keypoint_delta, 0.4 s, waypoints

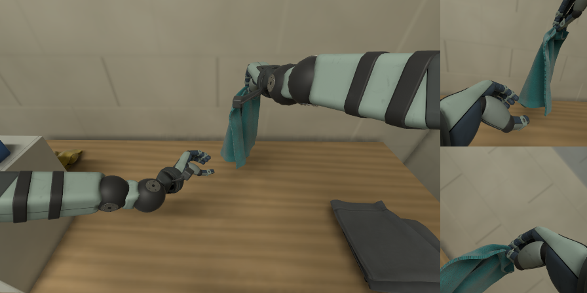R 80 244 523, -8 82 56, -14 -57 81, 0, tips 15 40 101, 17 52 106, 2 49 105, -11 44 102. L -33 426 421, 80 50 34, 29 17 -94, 34, tips 13 -17 105, 17 -62 105, 4 -64 105, -10 -64 103. Base. Head 0 40. Camera 732, 0 65 76, 100 0 0

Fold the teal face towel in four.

R501500500499500500499500500t502525483i500476489m501490495r500500500 L550500491493493541476501525i500500500m500501500r500502500 B500500500
